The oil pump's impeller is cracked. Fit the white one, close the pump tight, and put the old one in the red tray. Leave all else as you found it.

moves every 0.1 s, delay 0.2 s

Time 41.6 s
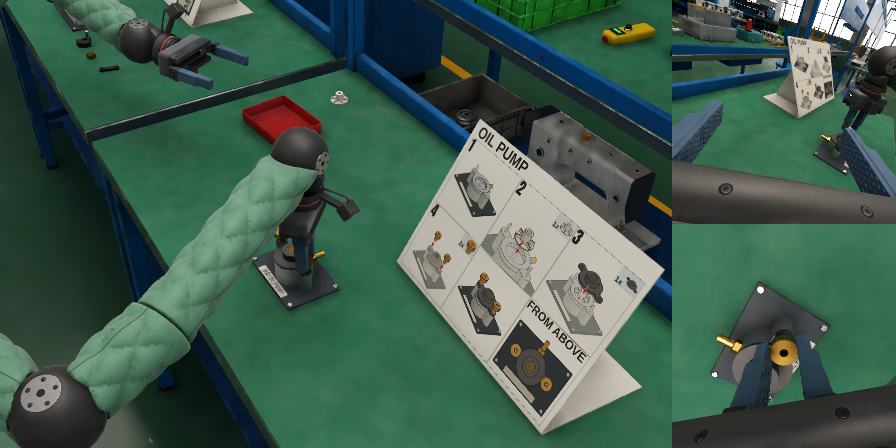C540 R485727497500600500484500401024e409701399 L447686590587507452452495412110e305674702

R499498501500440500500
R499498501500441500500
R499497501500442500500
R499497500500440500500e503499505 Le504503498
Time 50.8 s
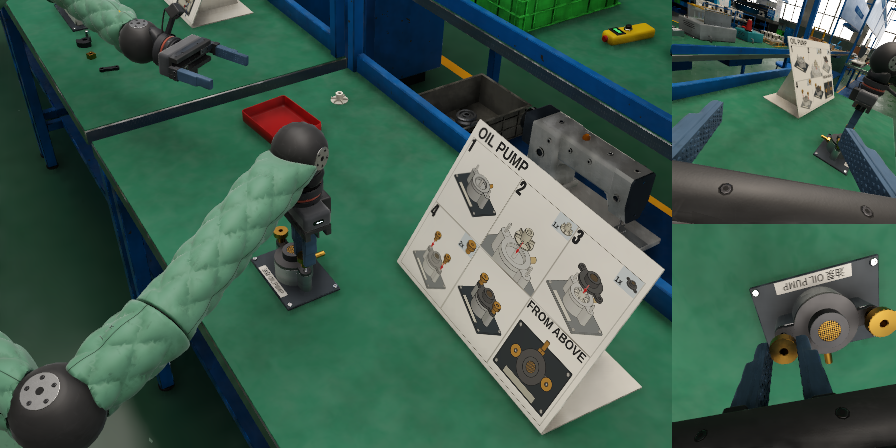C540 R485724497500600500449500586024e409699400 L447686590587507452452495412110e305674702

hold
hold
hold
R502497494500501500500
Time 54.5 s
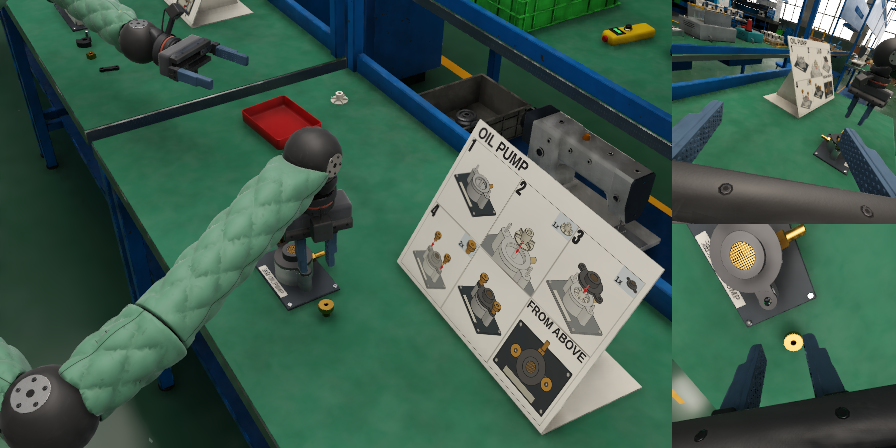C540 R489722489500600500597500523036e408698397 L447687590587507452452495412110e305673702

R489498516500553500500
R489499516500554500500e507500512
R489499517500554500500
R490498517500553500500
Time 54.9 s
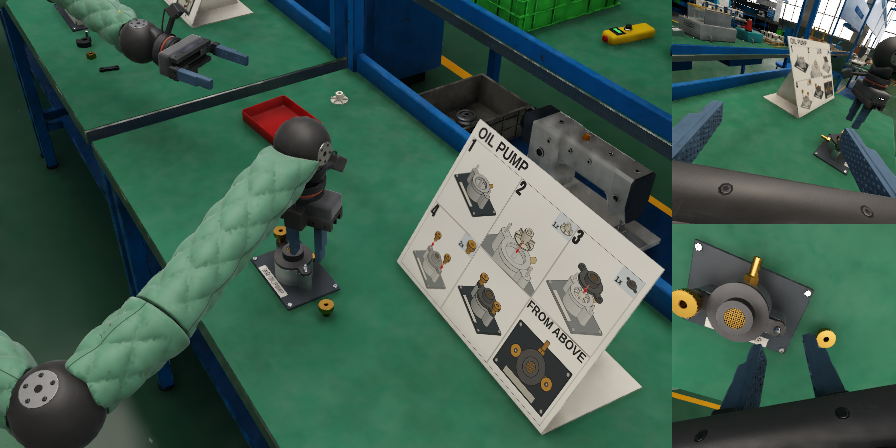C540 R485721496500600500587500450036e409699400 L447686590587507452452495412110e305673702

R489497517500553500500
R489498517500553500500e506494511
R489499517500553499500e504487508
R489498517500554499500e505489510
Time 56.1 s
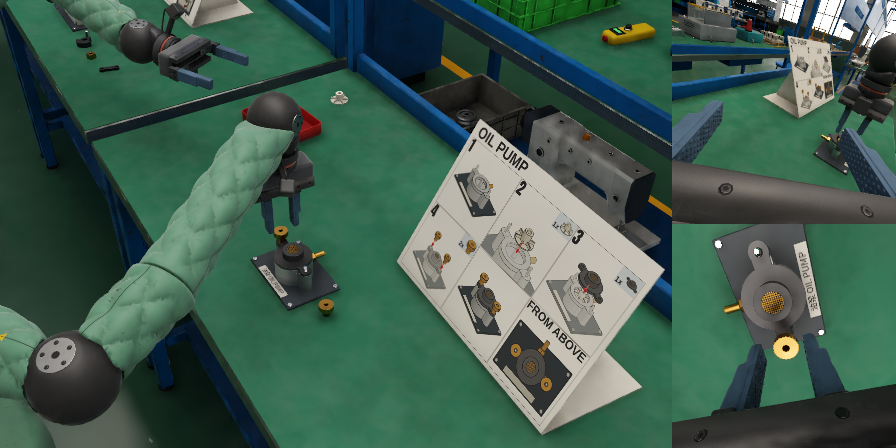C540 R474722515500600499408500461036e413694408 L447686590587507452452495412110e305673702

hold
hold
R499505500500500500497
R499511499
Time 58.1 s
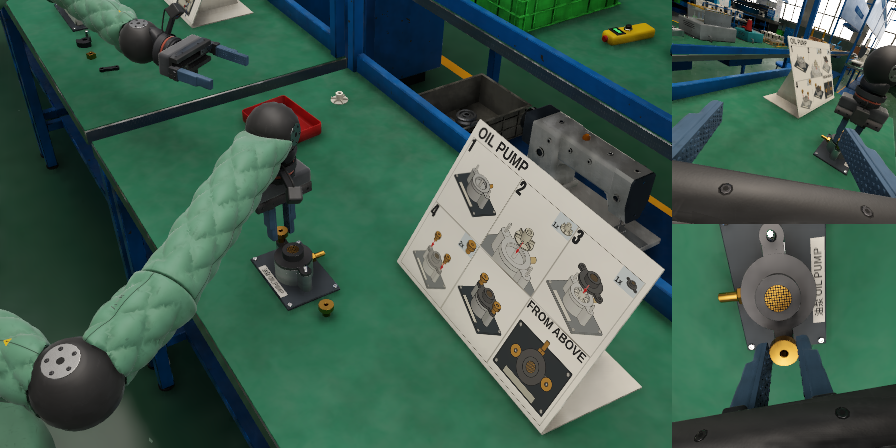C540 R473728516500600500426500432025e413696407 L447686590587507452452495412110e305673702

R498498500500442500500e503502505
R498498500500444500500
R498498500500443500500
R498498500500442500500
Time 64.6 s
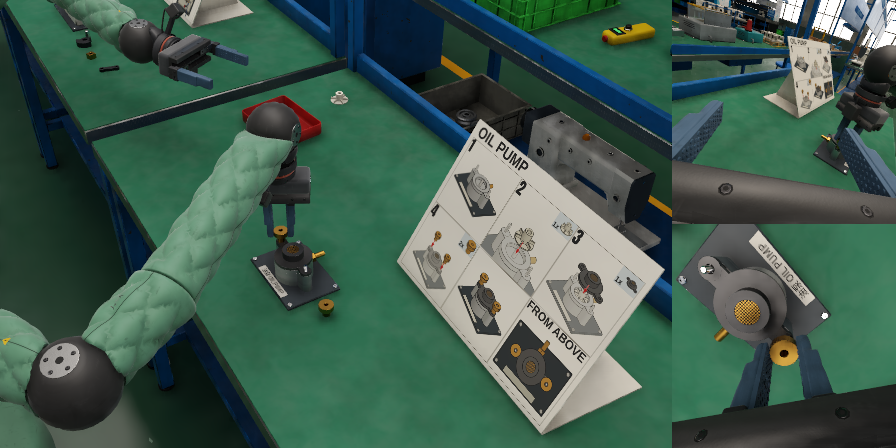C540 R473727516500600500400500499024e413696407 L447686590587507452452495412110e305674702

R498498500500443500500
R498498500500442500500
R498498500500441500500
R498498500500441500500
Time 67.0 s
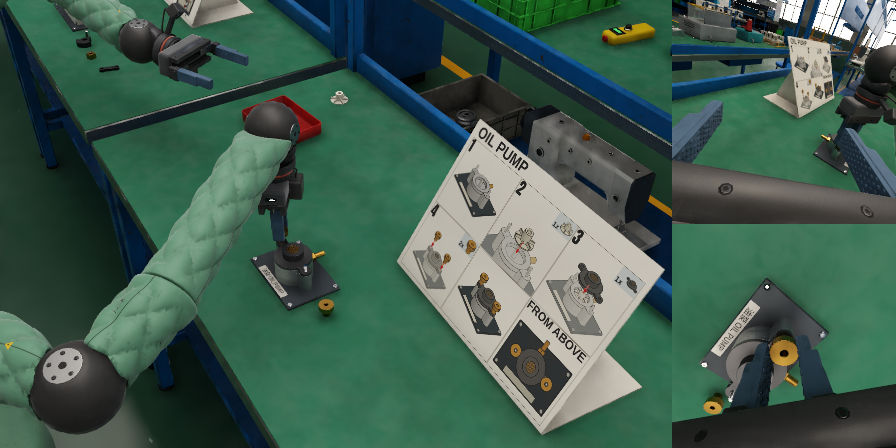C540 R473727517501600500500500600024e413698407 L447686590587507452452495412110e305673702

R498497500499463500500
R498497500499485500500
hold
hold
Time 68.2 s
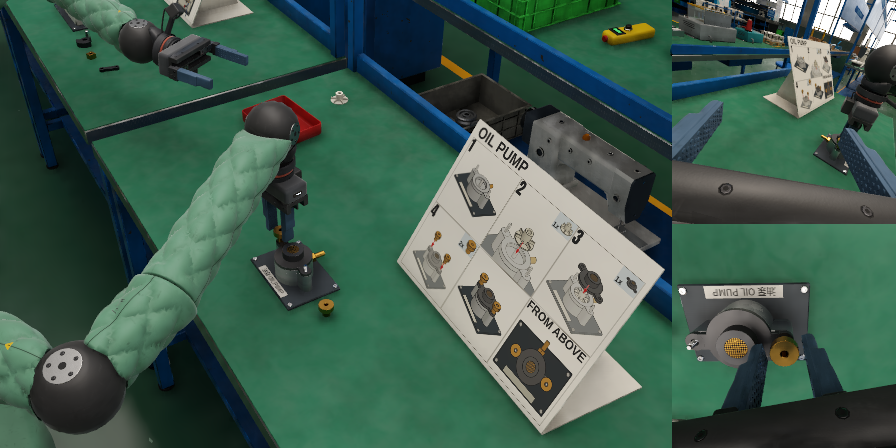C540 R473727516500600500434500575034e413699408 L447686590587507452452495412110e305674702

R498498500500555500500
R499498500500555500500e503499506
R499498500500555499500
R499498500500554499500
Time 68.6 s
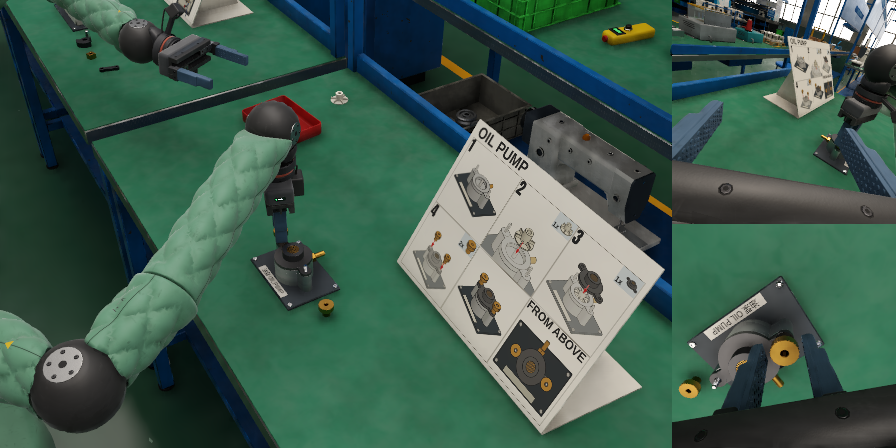C540 R473727516500600500493500600034e413698408 L447686590587507452452495412110e305674702

R498499500500554500500
R499498500500554500500
R499498501500555500500e503499505 Le505504498
R499498501500554500500
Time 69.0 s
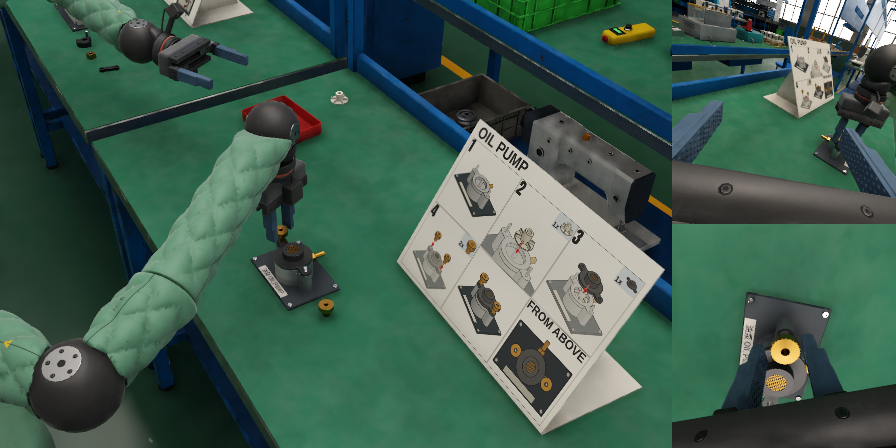C540 R473727516500600500566500576034e413698408 L447686590587507452452495412110e305674702

R499498500500555500500
R499498500500555499500
R499498500500555499500
R498498501500555500500e503500506
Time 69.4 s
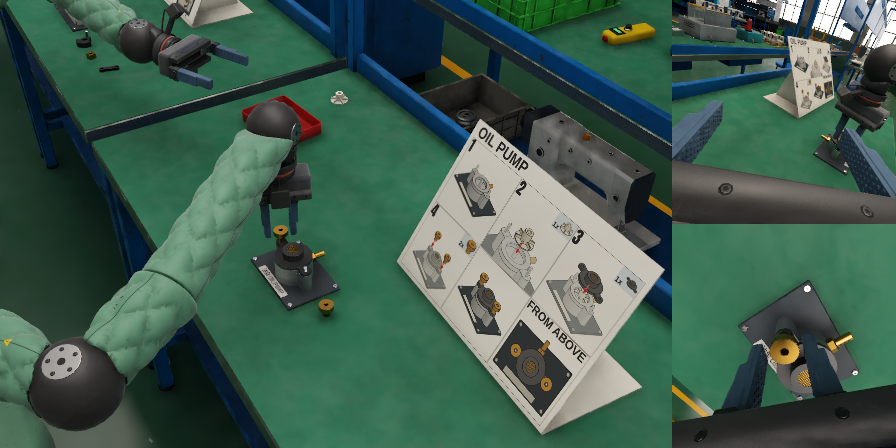C540 R473727516500600500600501508034e413697408 L447686590587507452452495412110e305674702

R498498500500556500500
R499498500500554500500
R499498500500554499500
R499498501500555500500
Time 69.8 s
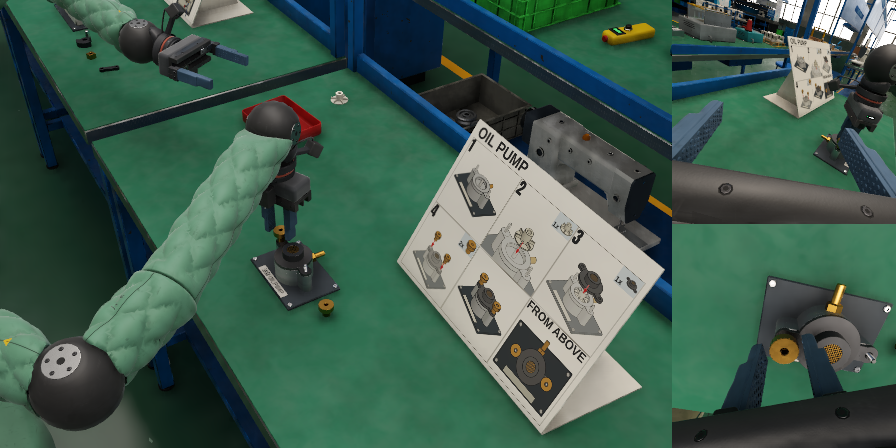C540 R473727516500600500576500435034e413697408 L447686590587507452452495412110e305674702

R499498501500554500500e503500506
R499499500500556500500
R499498500500555499500
R499499500500556500500e503500506
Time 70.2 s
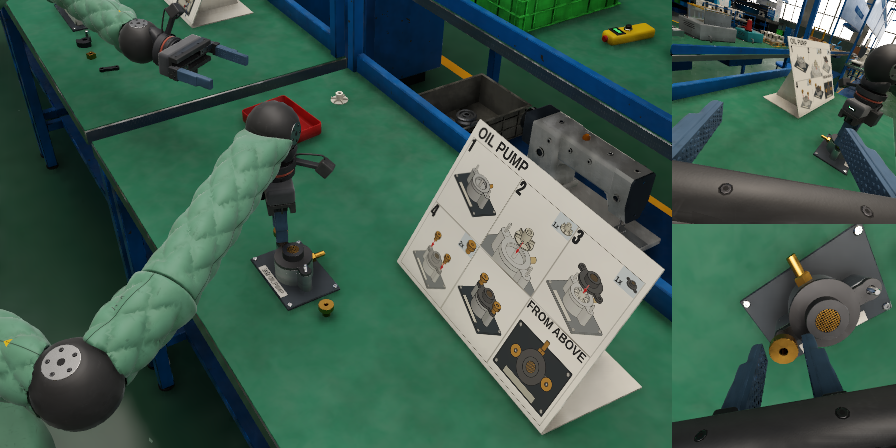C540 R473727516500600500509500400034e413697408 L447686590587507452452495412110e305674702

R499498500500554500500
R499498500500554500500
R498498500500555500500
R498499501500555500500
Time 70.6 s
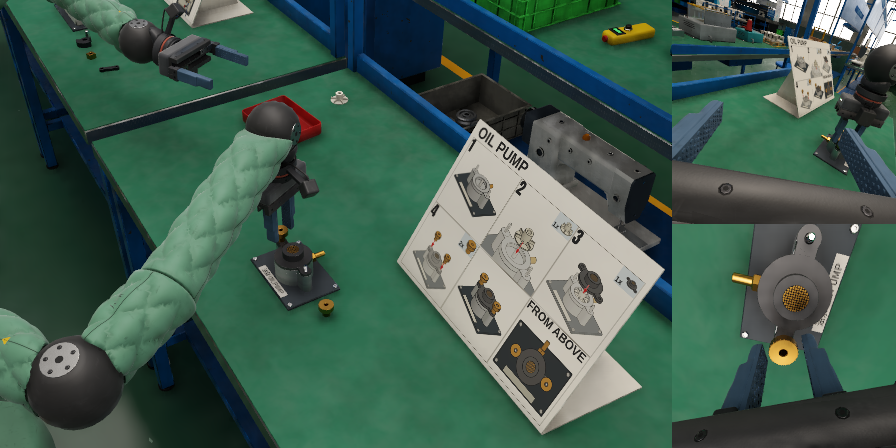C540 R473727516500600500437500423034e413696407 L447687590587507452452495412110e305674702

R499499501500551500500e503499506
R499498500500532500500
R499497500500513500500
hold
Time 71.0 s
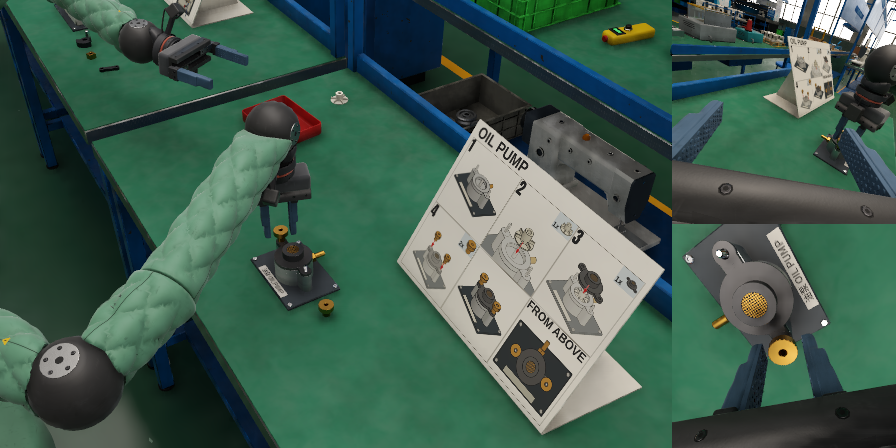C540 R473727517500600500401500488034e413696407 L447686590587507452452495412110e305674702

R499498500500500500466
hold
hold
hold
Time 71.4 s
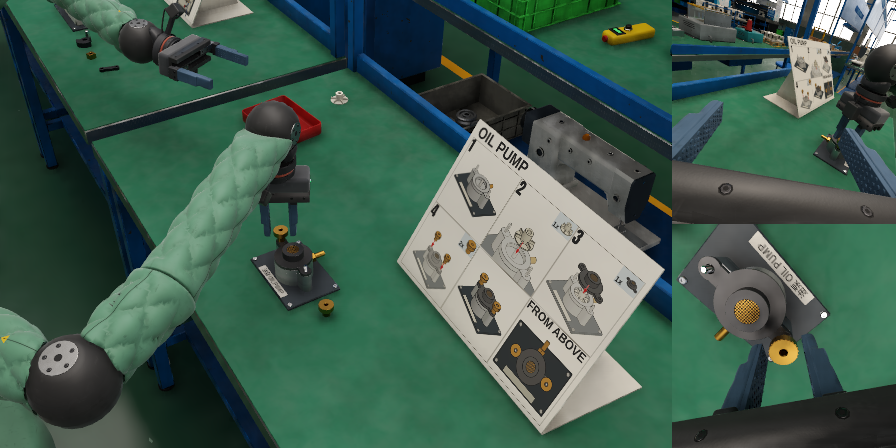C540 R473727516500600500400500500034e413695407 L447686590587507452452495412110e305674702

R498498501500496500500
R498498501500477500500
R498498501500455500500
R498498501500442500500
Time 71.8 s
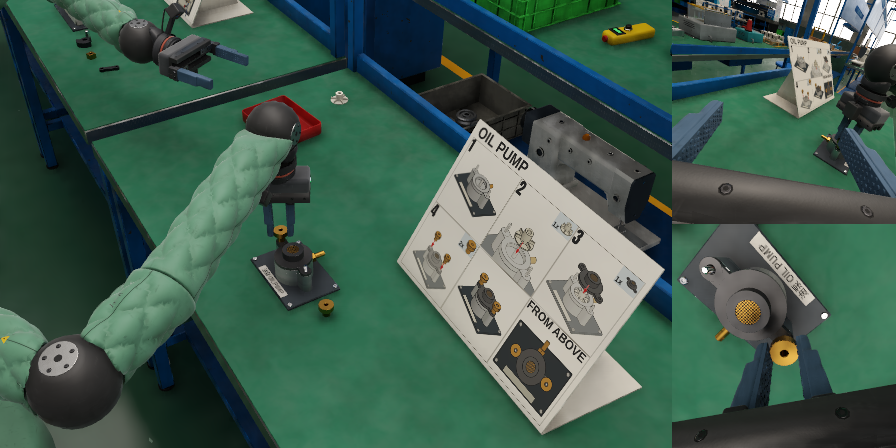C540 R473727516500600500400500498024e413695407 L447686590587507452452495412110e305674702

R498498501500440500500
R498498501500440500500e503501506
R497498500500441500500
R498498500500440500500
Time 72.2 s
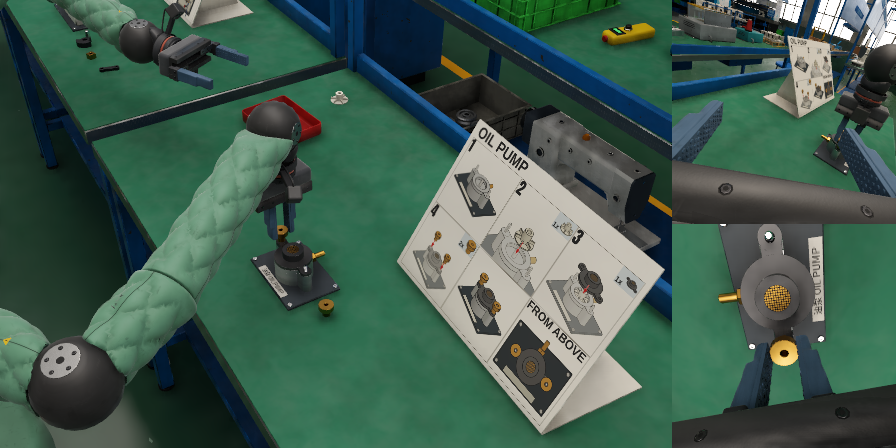C540 R473727516500600500426500433024e413696407 L447686590587507452452495412110e305674702

R498498500500441500500
R498498500500441500500
R497498500500440500500e502502504
R497498500500440500500
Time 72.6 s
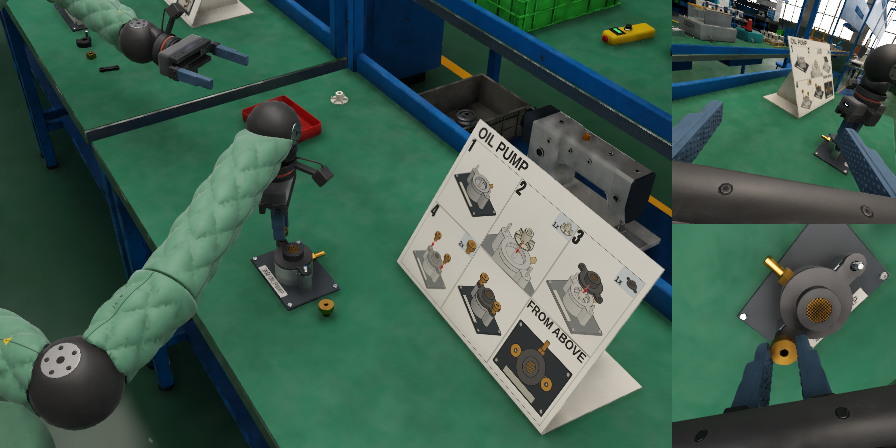C540 R473727517500600500499500400023e413696408 L447686591587507452452495412110e305674702

R497498499500441500500
R497498499500441500500
R497498499499441500500
R498498499499441500500e503500506
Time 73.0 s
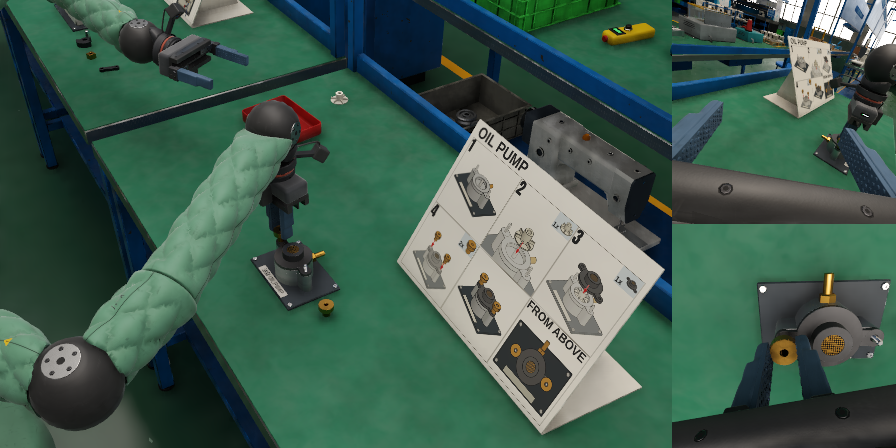C540 R473727517500600500574500433023e413697407 L447686591587507452452495412110e305674702

R498498499499440500500
R498498499499441500500
R498498499499442500500
R498498499499441500500
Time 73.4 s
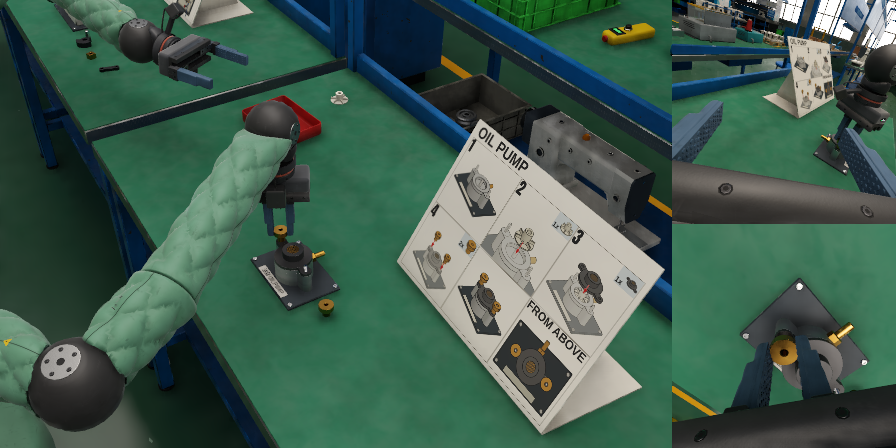C540 R473727517501600500599499511023e413697407 L447686590587507452452495412110e305673702

R498498499499440500500
R498498499499442500500e503502506
R498498499499442500500
R498498499499440500500
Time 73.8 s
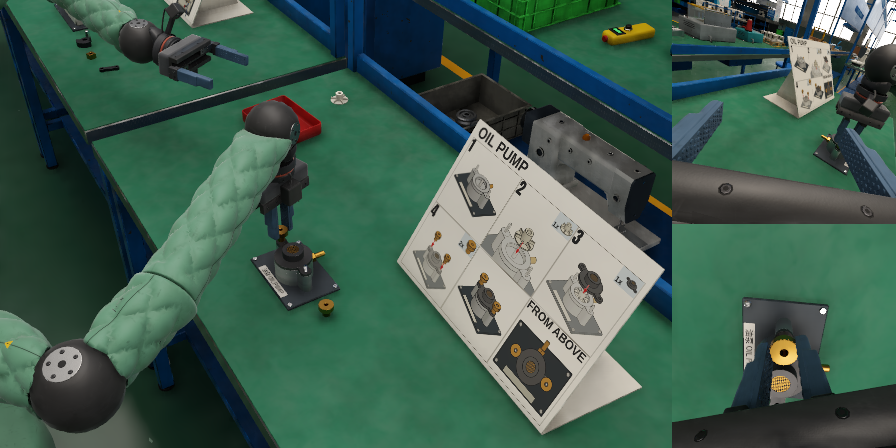C540 R473727517500600500558499581023e413698408 L447686591587507452452495412110e305674702

R498498499499441500500
R498498499499440500500e503500506
R498498499499445500500
R498498499499463500500
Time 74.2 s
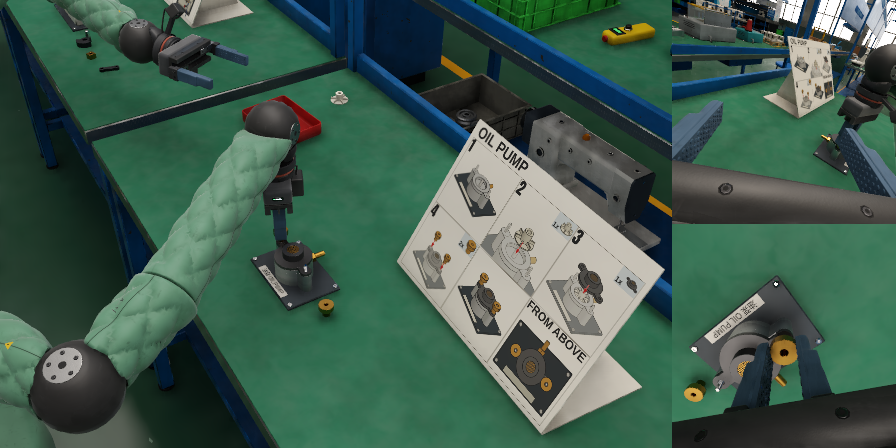C540 R473727516500600500479500598023e413698408 L447686591587507452452495412110e305674702

R498498500499485500500
hold
hold
R498498500499500500511
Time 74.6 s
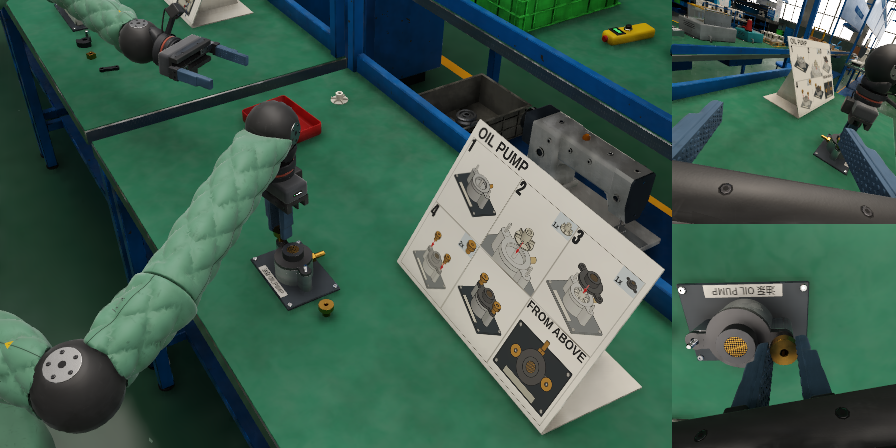C540 R473727516500600500433500574023e413698408 L447686590587507452452495412110e305674702

hold
hold
hold
R499499500500504500500
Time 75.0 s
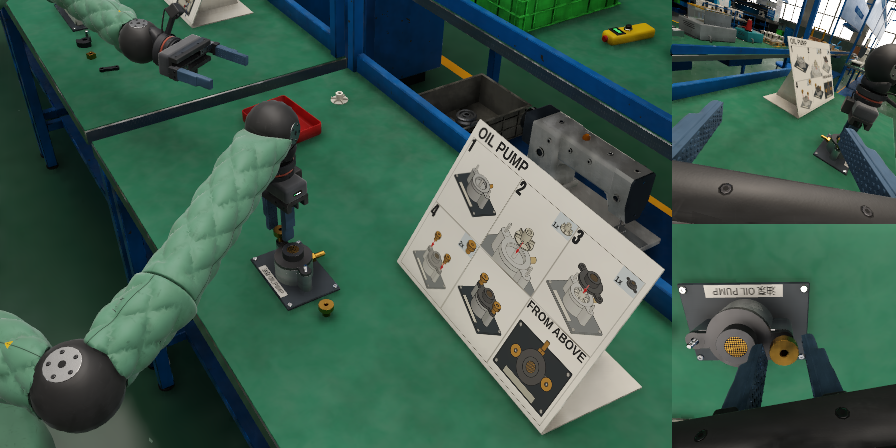C540 R473727516500600500433500574034e413698408 L447686590587507452452495412110e305674702

R499498500500523500500
R499498500500545500500
R499498500500556500500
R499499500500559499500e503500506
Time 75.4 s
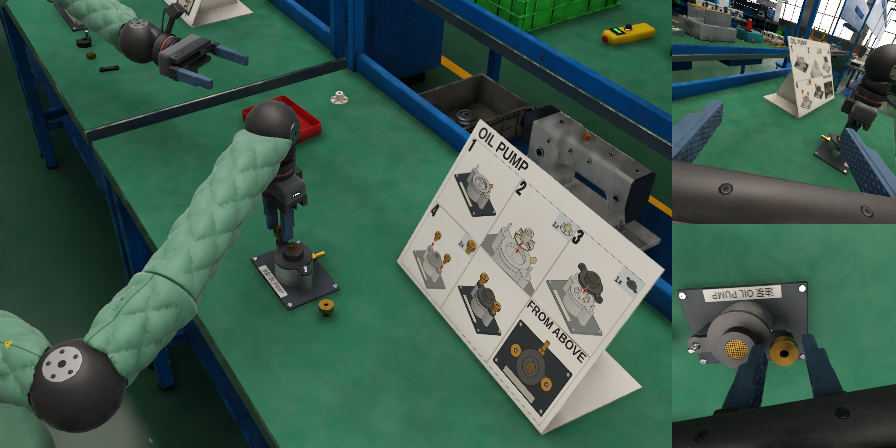C540 R473727516500600500442500582034e413698408 L447686590587507452452495412110e305674702

R499499500500560499500
R499498501500558500500
R499498501500558500500
R499498501500560500500e503499506
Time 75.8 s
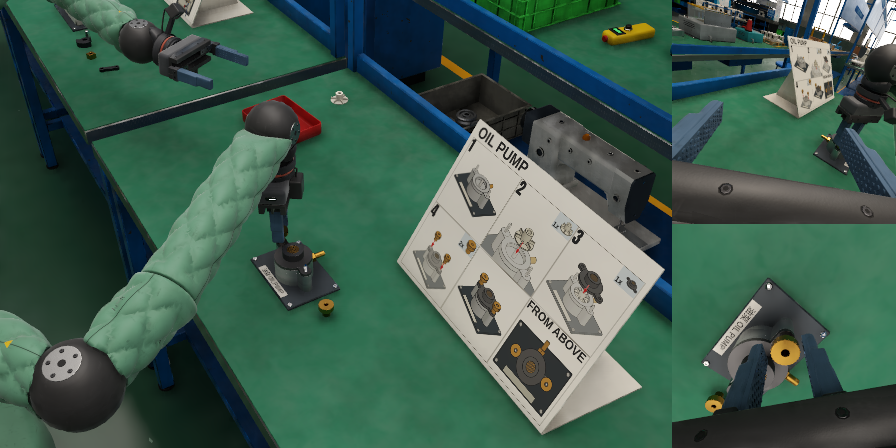C540 R473727516500600500520500598034e413698408 L447687590587507452452495412110e305674702

R498498500500560499500
R498498500500560499500
R498499500500559500500
R499498500500558500500
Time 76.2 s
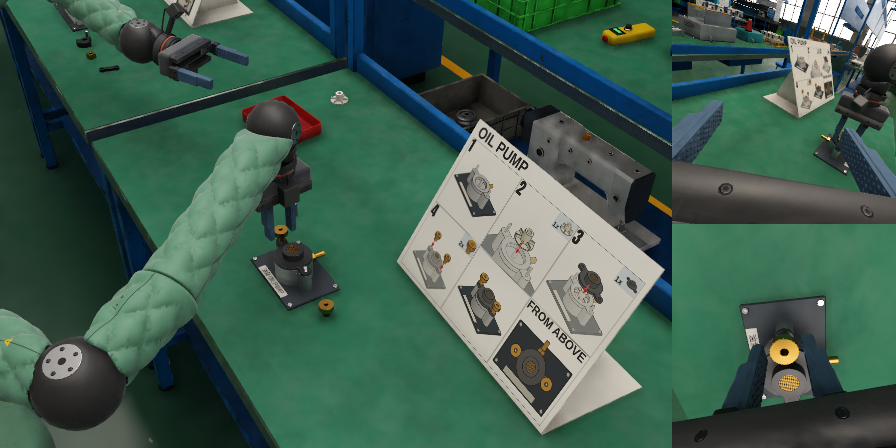C540 R473727516500600500586500551034e413697408 L447686590587507452452495412110e305673702

R499498500500560500500e503499506
R499499500500560499500
R499498500500558499500
R499498500500559499500
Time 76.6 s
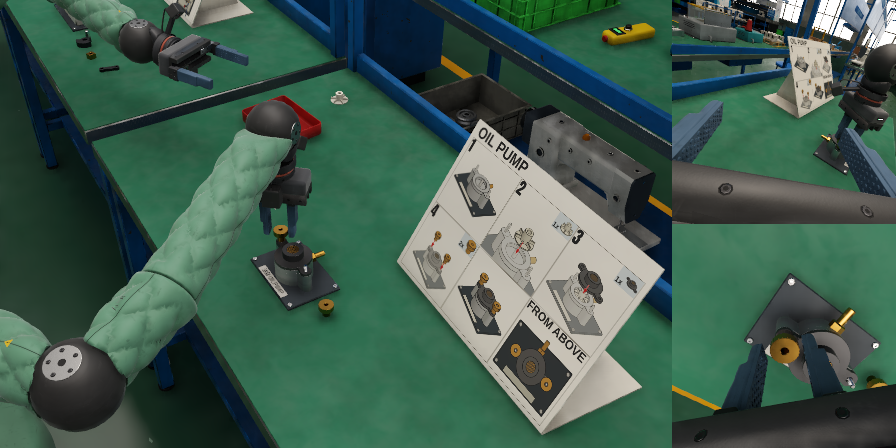C540 R473727516499600500595500470034e413697408 L447686590587507452452495412110e305674702

R499498501500559500500
R499499501500559500500e503500506
R499498501500560500500
R499498500500559500500
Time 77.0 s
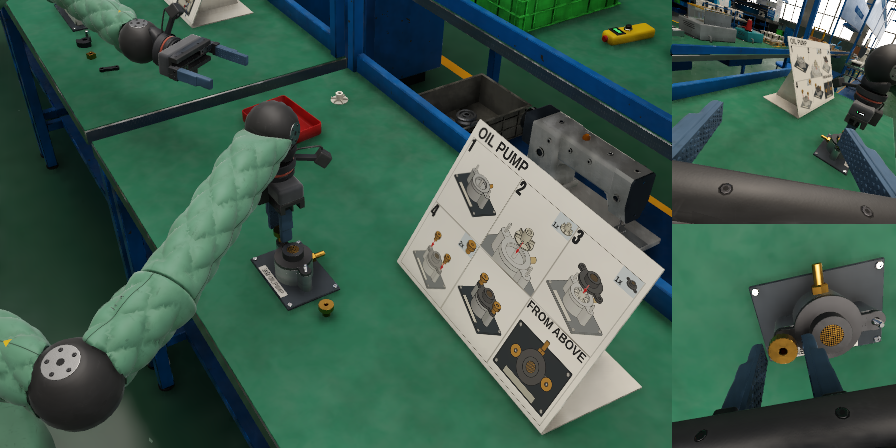C540 R473727516500600500543500410034e413697408 L447686590587507452452495412110e305674702

R499499500500559500500
R499499500500560499500e503499506
R499498500500559499500
R498497500500558500500
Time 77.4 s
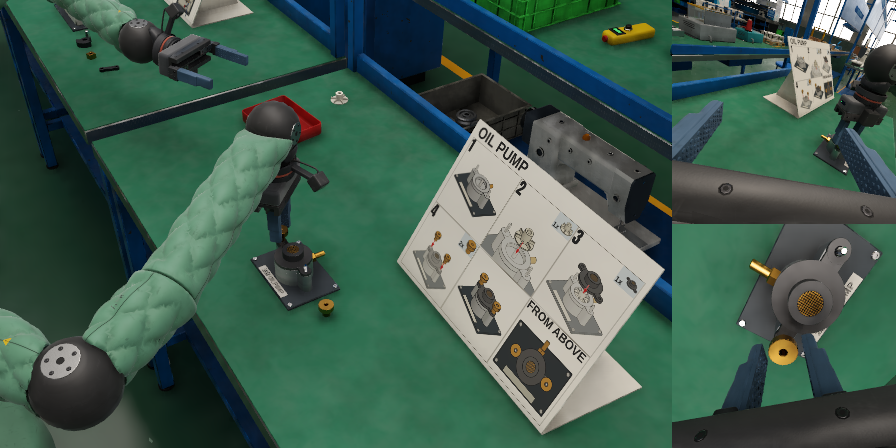C540 R473727516500600500461500408034e413697408 L447686590587507452452495412110e305674702

R498499500500558500500
R499499501500556500500
R499499501500535500500e503498506
R499498500500514500500
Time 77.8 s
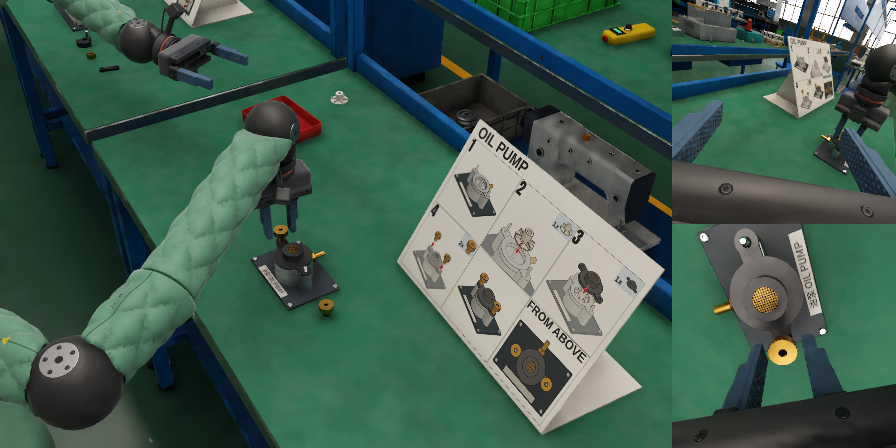C540 R473727516500600500405500468034e413696407 L447686590587507452452495412110e305674702

hold
R499498500500500500466
hold
hold
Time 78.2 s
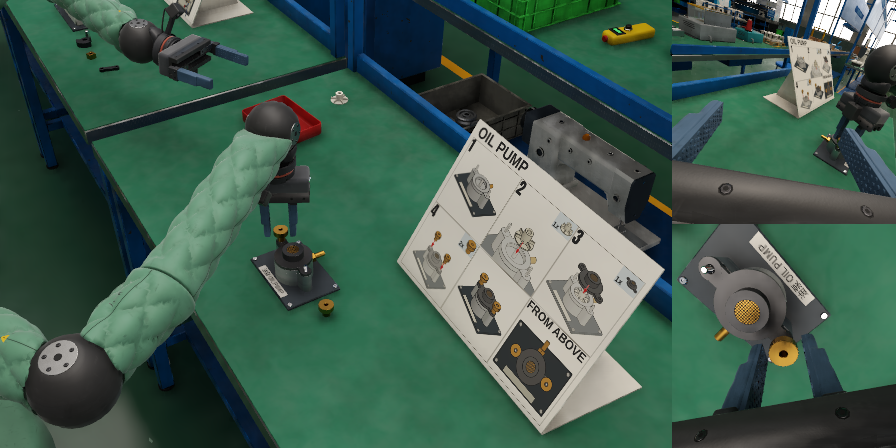C540 R473727516500600500400500499034e413695407 L447686590587507452452495412110e305674702

hold
hold
hold
R498498500500496500500
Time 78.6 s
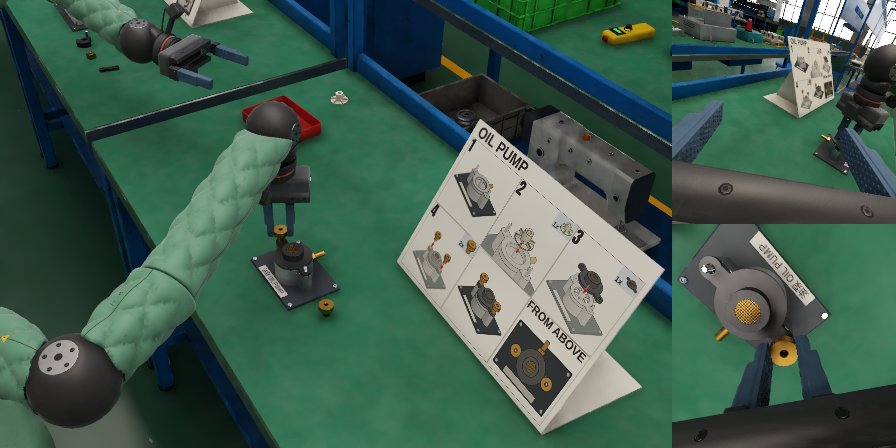C540 R473727516500600500400500499023e413695407 L447686590587507452452495412110e305674702

R498498500500477500500
R498498500500456500500
R498498500500444500500
R498498500500441500500
R498498500500440500500
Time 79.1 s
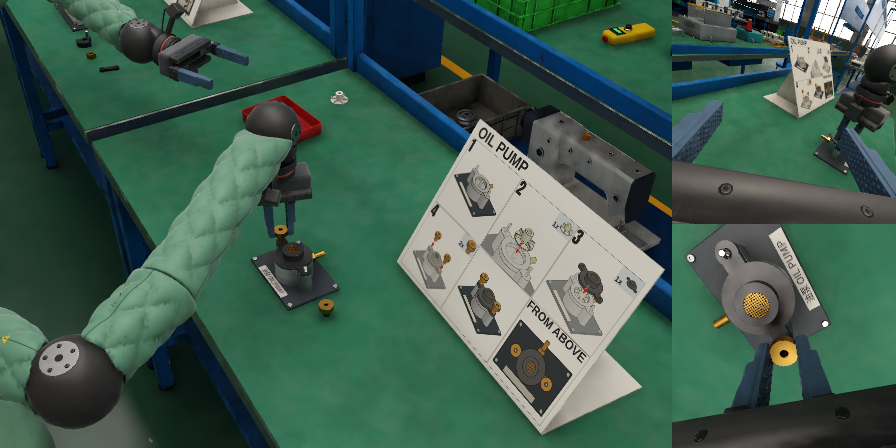C540 R473727516500600500405500469023e413695407 L447686591587507452452495412110e305674702

R498498500500440500500
R498498500500441500500e503501506
R498498500500440500500
R498498500500440500500
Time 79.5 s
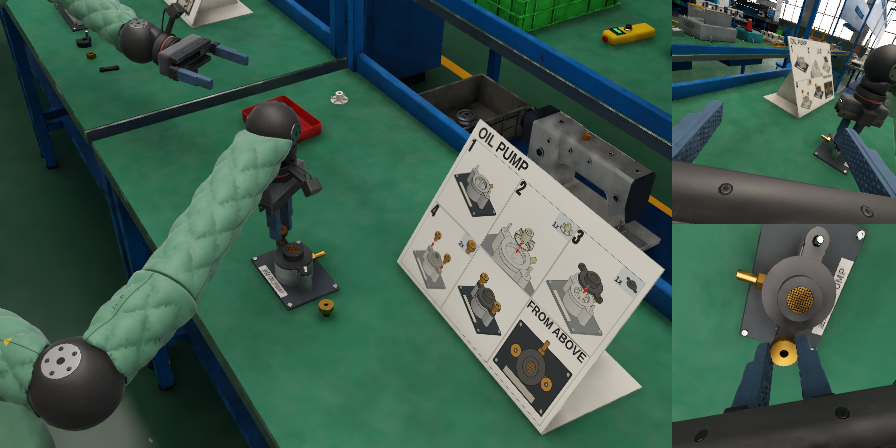C540 R473727516500600500459500409023e413697407 L447686591587507452452495412110e305674702

R498498500500439500500
R497498500500440500500
R497498499500440500500e503500506
R498497499499440500500
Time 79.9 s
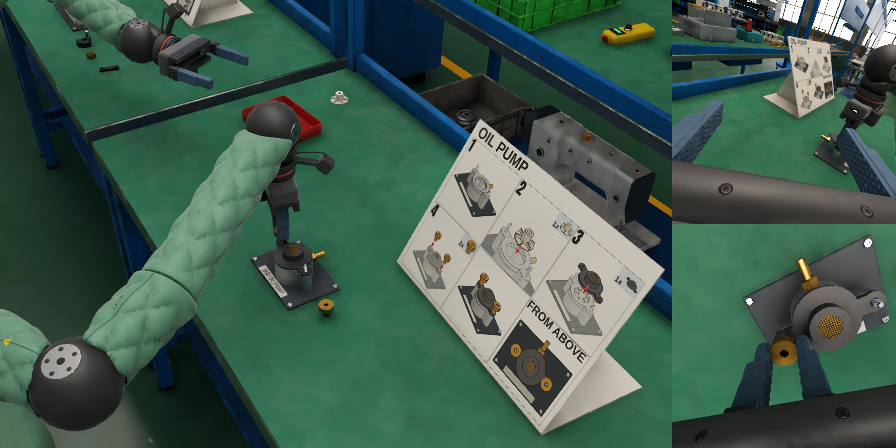C540 R473727517500600500540500408023e413697408 L447686591587507452452495412110e305674702

R498497499499440500500
R498497499499440500500
R498497499499440500500
R498497499499441500500
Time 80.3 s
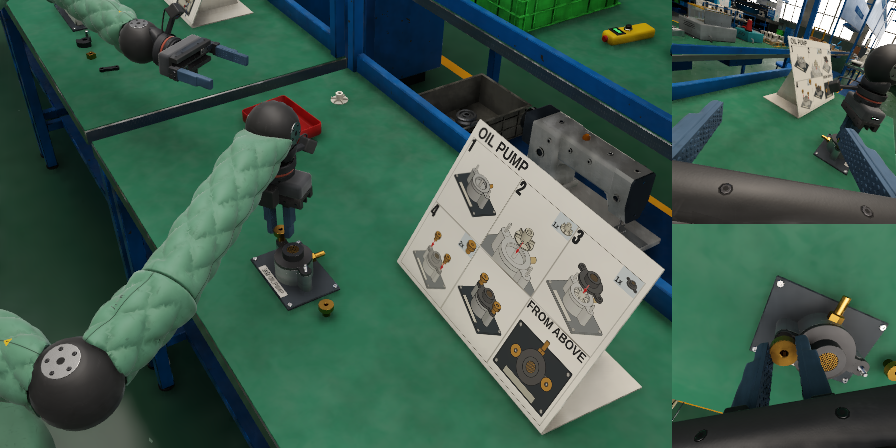C540 R473727517500600500595500468023e413697407 L447686591587507452452495412110e305674702

R498497499499440500500e503500506
R498497499499440500500
R498497499499439500500
R498497499499441500500
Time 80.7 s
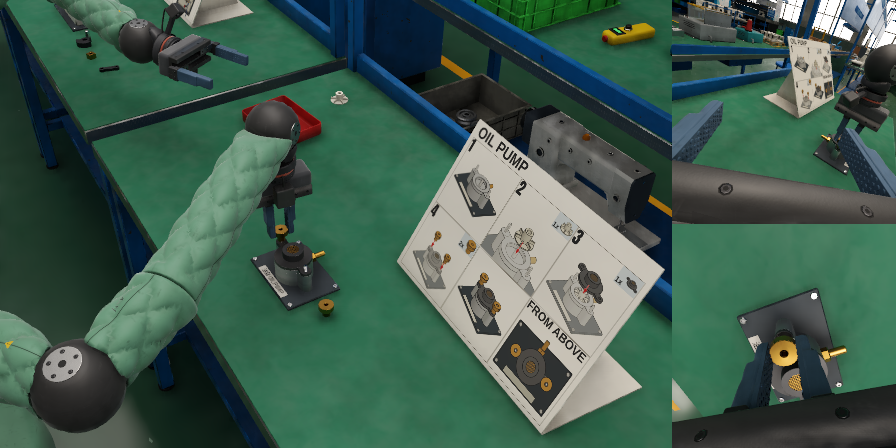C540 R473727517500600500587500549023e413698408 L447686590587507452452495412110e305674702

R498497499500441500500
R498497499500440500500e503500506
R498497499499440500500
R498497499499440500500
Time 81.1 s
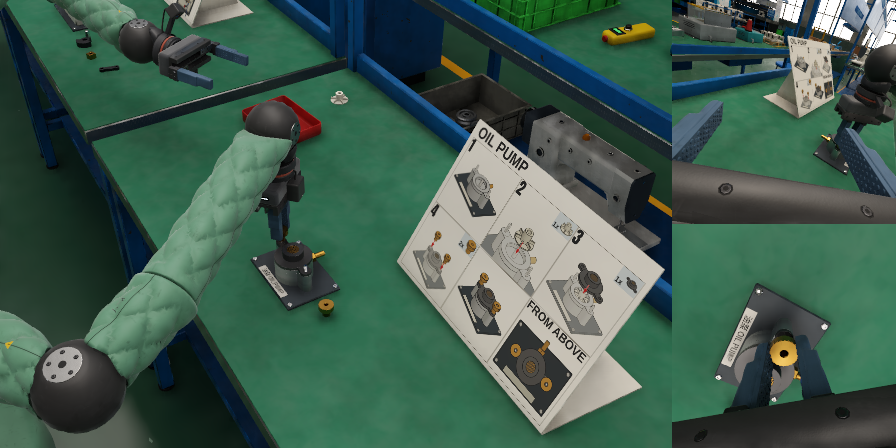C540 R473727517500600500521500598023e413698408 L447686590587507452452495412110e305674702

R498497500500444500500
R498497500500463500500
R498497500499484500500
hold
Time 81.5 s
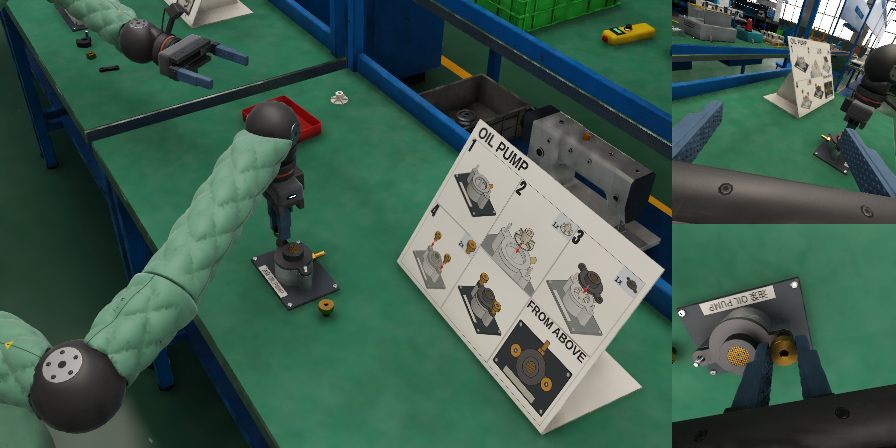C540 R473727516500600500443500582023e413698408 L447686590587507452452495412110e305674702

hold
R498497500500500500511
hold
hold
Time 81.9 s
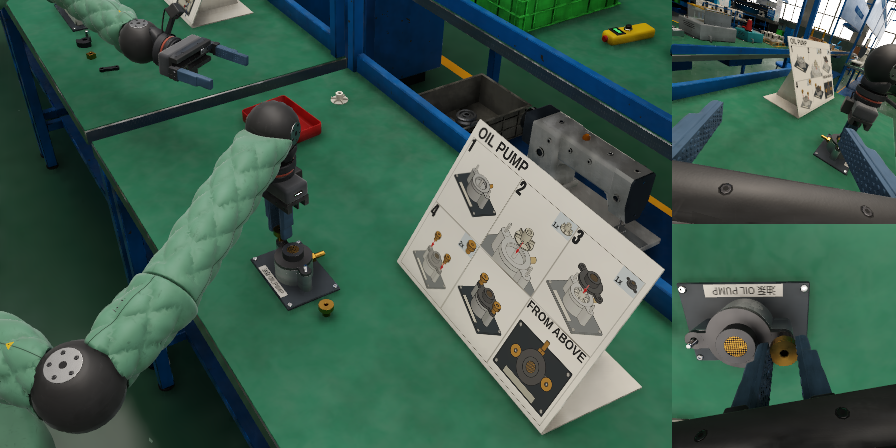C540 R473727516500600500432500574023e413698408 L447686590587507452452495412110e305674702

hold
R499499500500504500500
R499499500500522500500
R499499500500541500500e503498506
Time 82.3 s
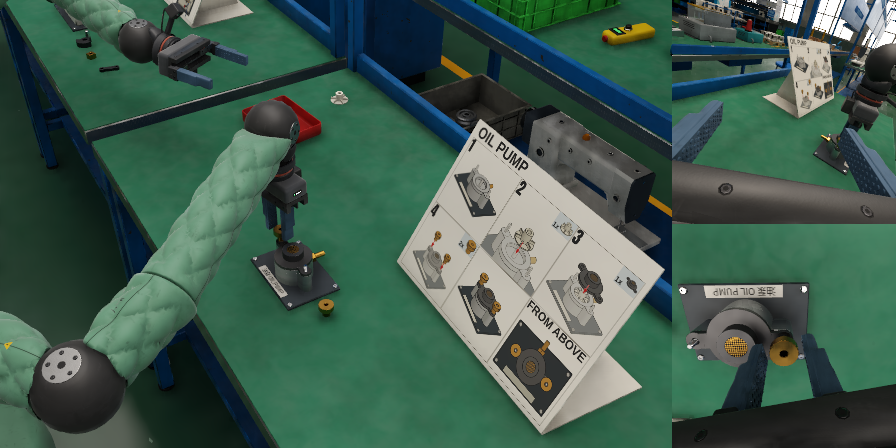C540 R473727516500600500433500574034e413698408 L447686590587507452452495412110e305674702

R499498501500553500500
R499498500500554500500
R499498500500556500500
R499498500500555500500
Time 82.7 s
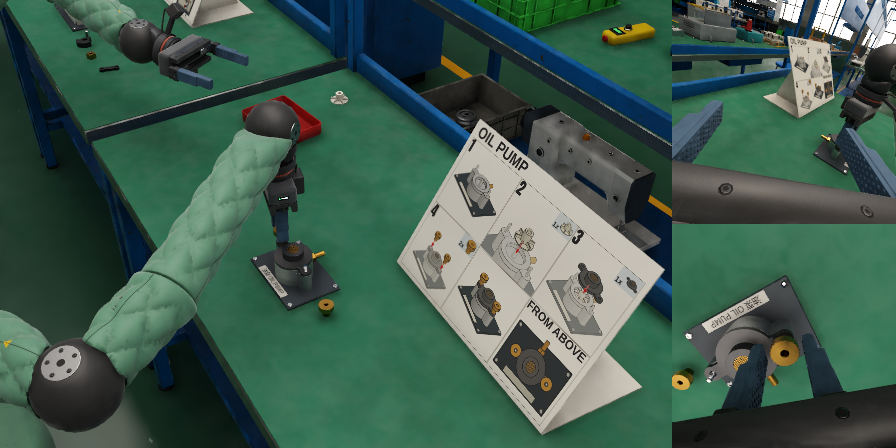C540 R473727516500600500484500599034e413697408 L447686590587507452452495412110e305674702

R499498501500555500500
R498499500500554500500
R499499500500556500500e502499504
R499498500500554500500
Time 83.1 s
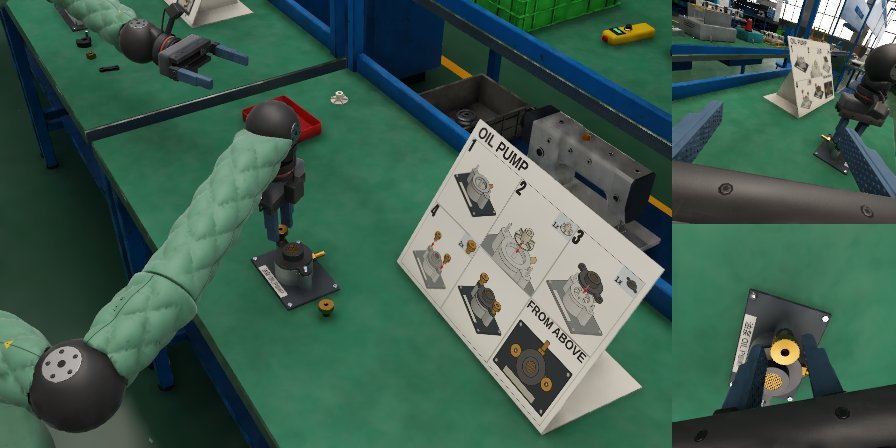C540 R473727516500600500558500581034e413698408 L447686590587507452452495412110e305674702

R499497501500556500500
R498498501500555500500
R499498500499555500500
R499498500499555500500
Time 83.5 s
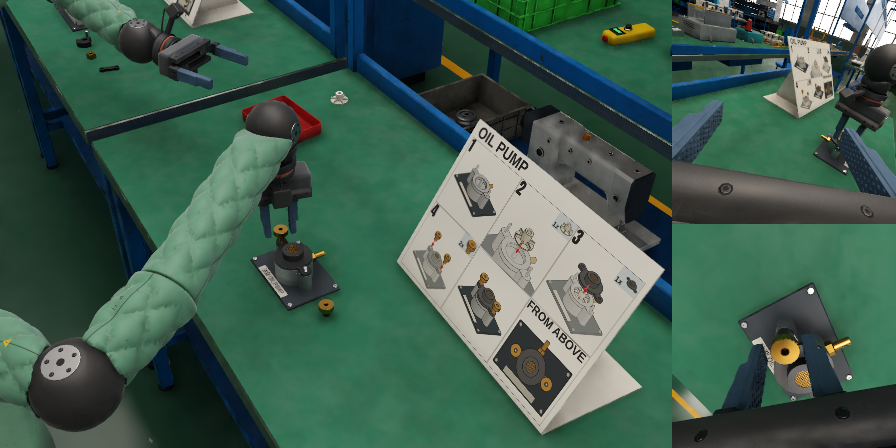C540 R473727516500600500598500518034e413697408 L447686590587507452452495412110e305674702

R499498500500554499500e502500504
R499499501500555499500
R499498500500555500500
R499498501500555500500
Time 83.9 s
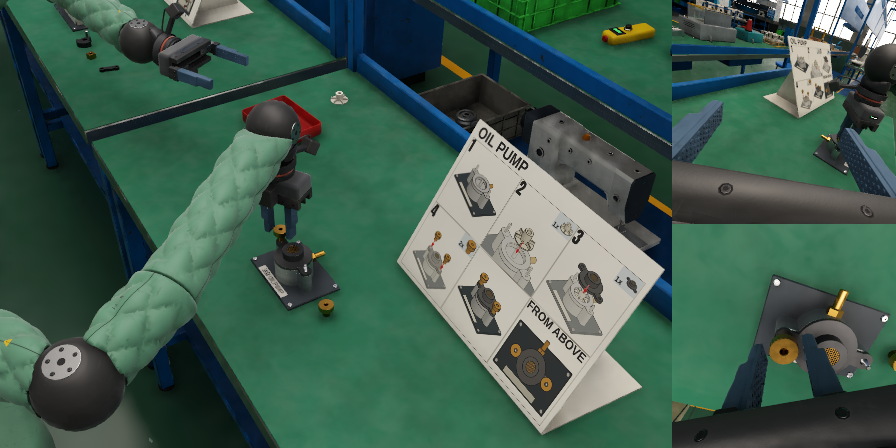C540 R473727516500600500582500443034e413697408 L447686590587507452452495412110e305674702

R499498500500555500500e503499506
R498499500500556500500
R498498500500554499500
R499498500500555499500
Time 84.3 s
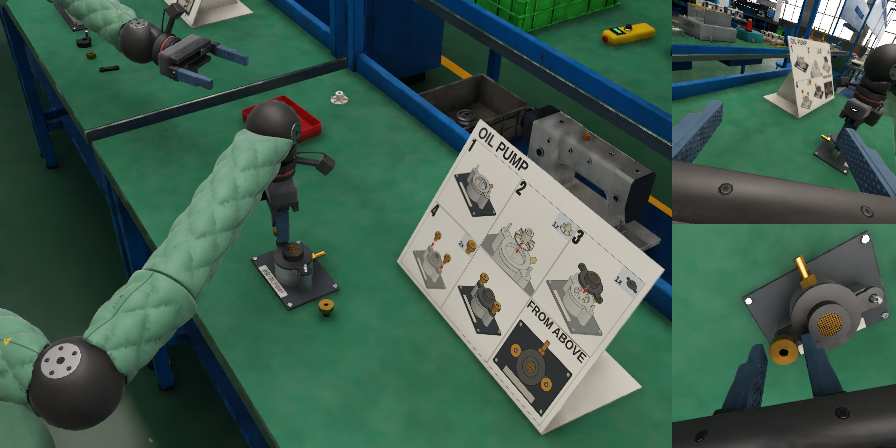C540 R473727516500600500519500402034e413697408 L447687590587507452452495412110e305674702

R499498500500555500500
R499499500500555500500e503499506
R499499501500554500500
R499498501500552500500
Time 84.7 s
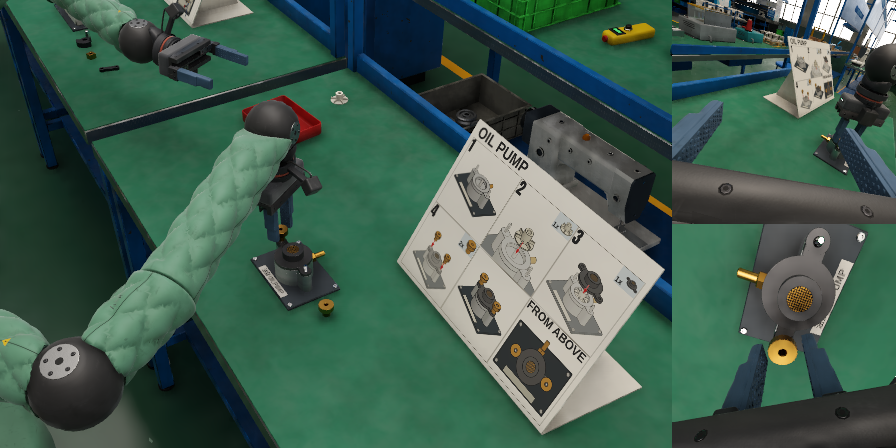C540 R473727516500600500444500417034e413697407 L447686590587507452452495412110e305674702

R499498500500533500500
R499498500500514500500
hold
R499498501500500500466
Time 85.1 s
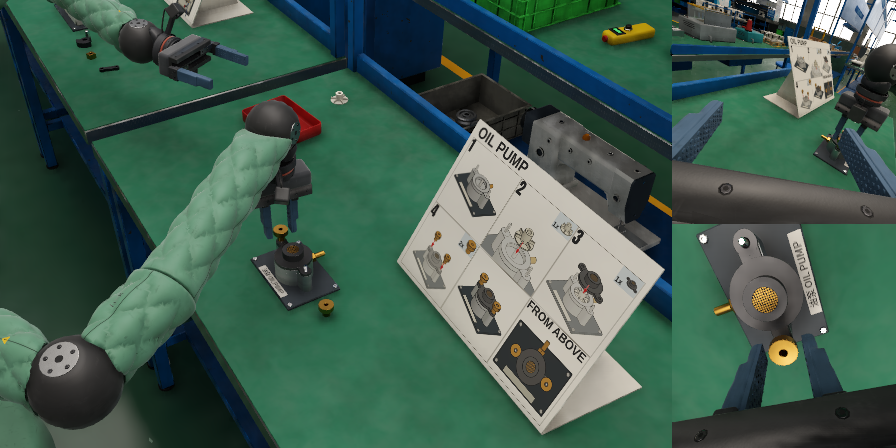C540 R473727516500600500408500462034e413696407 L447686590587507452452495412110e305674702

hold
hold
hold
R498498500500496500500
